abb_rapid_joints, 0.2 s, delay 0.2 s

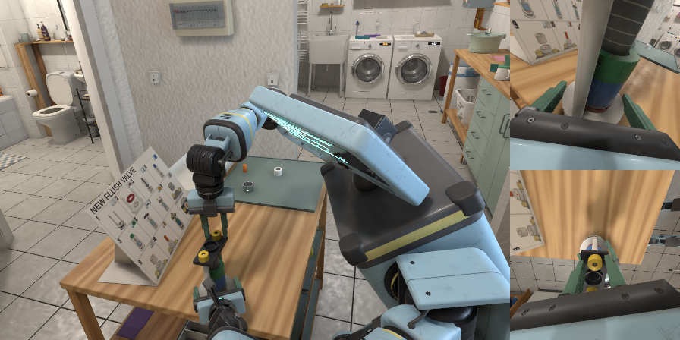R joints 156 18 -111 93 -57 80 152, 497 -58 1004, 0 1 -100, -100 -7 0, 36. L joints 114 38 -110 110 -52 -4 -51, 508 -23 842, 29 -91 -31, -95 -31 1, 99. Torso joints 338. Base. Camera 327 641 1553, 7 -88 -47, -100 -5 -6
T_ROB_R: MoveAbsJ [156.1,18.2,-111.0,92.9,-57.2,80.2,152.1], vmax, fine, tool0;
T_ROB_R: g_MoveTo 35.7;
T_ROB_L: MoveAbsJ [113.9,38.1,-109.7,110.2,-52.3,-4.2,-50.9], vmax, fine, tool0;
T_ROB_L: g_MoveTo 99.5;
Set_torso [338.1];
Set_base [0.0,0.0,0.0];

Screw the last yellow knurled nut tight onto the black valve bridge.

T_ROB_R: MoveAbsJ [154.1,18.8,-108.0,92.6,-59.1,82.5,136.7], vmax, fine, tool0;
T_ROB_L: MoveAbsJ [113.9,37.9,-110.3,109.9,-52.3,-4.3,-51.1], vmax, fine, tool0;
T_ROB_L: g_MoveTo 88.0;
Set_base [0.1,0.1,0.0];
